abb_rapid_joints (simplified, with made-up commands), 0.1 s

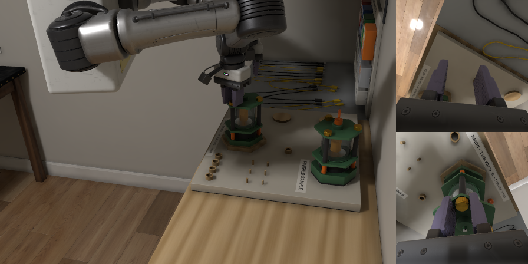R joints 99 4 -116 112 89 -63 -125, 364 52 186, 0 0 -100, -78 63 0, 25. L joints 67 69 -86 116 75 -79 -34, 424 352 153, 0 0 -100, 99 12 0, 42. Torso joints 535. Base. Camera 339 -1117 728, -6 87 -48, 100 4 -6
T_ROB_R: MoveAbsJ [99.2,4.2,-116.4,112.1,89.1,-62.9,-125.2], v10, fine, tool0;
T_ROB_R: g_MoveTo 25.0;
T_ROB_L: MoveAbsJ [67.0,68.5,-85.8,116.3,74.8,-78.5,-34.3], v10, fine, tool0;
T_ROB_L: g_MoveTo 42.2;
Set_torso [534.5];
Set_base [0.0,0.0,0.0];

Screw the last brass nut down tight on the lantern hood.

T_ROB_R: MoveAbsJ [100.4,4.2,-116.4,112.5,90.1,-62.6,-154.1], v50, fine, tool0;
T_ROB_R: g_MoveTo 12.0;
T_ROB_L: MoveAbsJ [67.6,68.8,-85.4,116.7,75.4,-79.2,-34.2], v30, fine, tool0;
Set_torso [528.1];
Set_base [0.0,-0.1,0.0];
